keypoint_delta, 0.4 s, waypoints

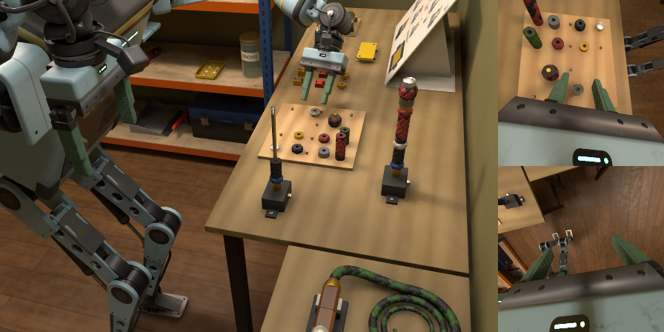R -217 373 546, 0 100 0, -29 0 -96, 110. L 124 674 1123, -31 76 -57, -87 1 48, 44. Base. Camera 741, -4 62 78, 100 7 0

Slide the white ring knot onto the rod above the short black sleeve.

R500500500 L506523506497502505494502502
